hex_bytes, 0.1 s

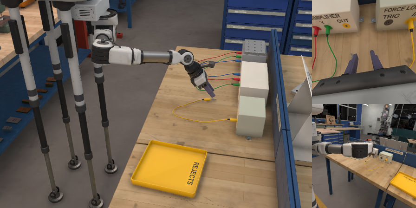R 250 884 1437, 59 81 -2, -2 0 -100, 36. Base. Camera 971, -1 55 83, 100 1 0

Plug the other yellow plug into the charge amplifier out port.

79F74482981A7EA7D9AB4800800800
